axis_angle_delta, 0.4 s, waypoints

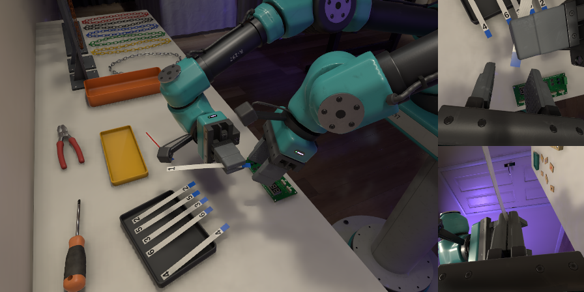R 769 39 141, -17 99 1, 2 1 -100, 0. L 720 58 136, 46 -11 -88, -26 -97 -1, 42. Camera 912 395 517, -23 -72 -66, -95 30 1

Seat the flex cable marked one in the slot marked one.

right position: -2.5 -0.9 -1.4; rotation: -0.06 -0.98 0.18 15.9
left position: -2.0 2.4 -1.9; rotation: 0.01 -0.73 -0.69 17.8; gripper: 9.4
